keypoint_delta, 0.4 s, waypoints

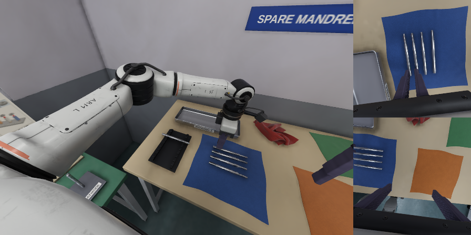R 415 301 98, 0 100 0, 91 0 -42, 128. L 194 428 327, 0 100 0, -40 0 -92, 15. Base. Head 25 40. Camera 1330, 0 64 77, 100 0 0

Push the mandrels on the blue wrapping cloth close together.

R500500500 L502500495499499500499500500 B500500500
